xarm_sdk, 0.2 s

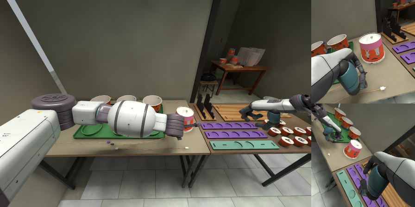R 590 -481 1036, 4 -5 -100, 86 51 1, 9, tips 24 37 133, 26 80 135, 8 54 93. L 638 -137 888, 1 -26 -96, -99 -14 3, 0, tips 25 -44 133, 27 -69 135, 9 -54 80. Base. Head 0 35. Camera 222 0 1416, 82 0 -57, 0 -100 0
right.set_servo_cartesian([590.3, -481.2, 1035.7, 179.5, 3.6, 120.9])
right.set_gripper_position(67)
right.move_thumb(24.1, 37.3, 133.1)
right.move_index(26.2, 80.0, 135.0)
right.move_middle(8.5, 54.2, 93.1)
left.set_servo_cartesian([637.8, -136.5, 888.3, 178.3, -15.2, -81.6])
left.set_gripper_position(0)
left.move_thumb(24.5, -44.3, 132.8)
left.move_index(27.4, -68.9, 135.1)
left.move_middle(8.7, -54.3, 80.0)
base.move(0.0, 0.0, 0.0)
head.move(0.1, 34.9)

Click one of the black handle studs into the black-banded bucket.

right.set_servo_cartesian([589.8, -481.7, 1042.7, 178.9, 5.7, 121.4])
right.set_gripper_position(68)
right.move_thumb(24.1, 36.9, 132.8)
right.move_index(26.2, 79.9, 134.8)
right.move_middle(8.4, 54.2, 92.7)
left.set_servo_cartesian([638.0, -140.9, 953.8, 177.5, -19.7, -79.4])
left.move_thumb(25.5, -52.3, 129.8)
left.move_index(29.3, -61.9, 131.1)
left.move_middle(8.7, -56.3, 78.0)
